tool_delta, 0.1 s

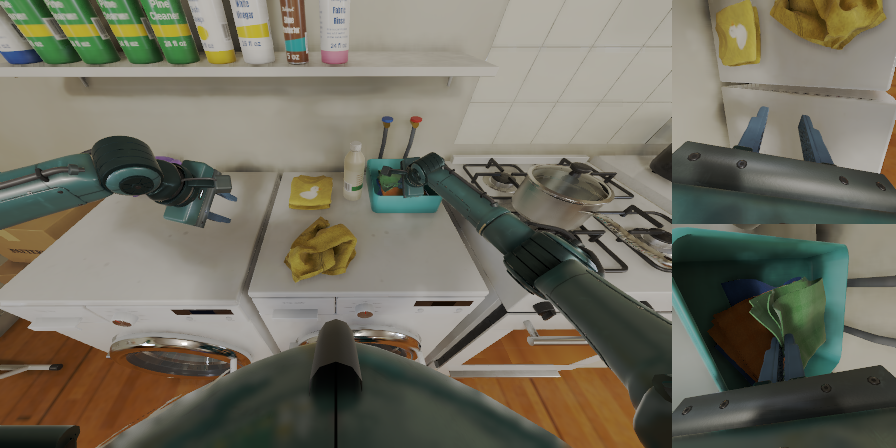R 222 439 631, -1 71 70, -9 -70 71, 4. L -244 329 379, 16 82 54, -22 57 -79, 40. Base. Head 0 45. Camera 1358, 0 71 71, 100 0 0

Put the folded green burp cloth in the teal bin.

R497495501502499504496 L500500500 B500500500
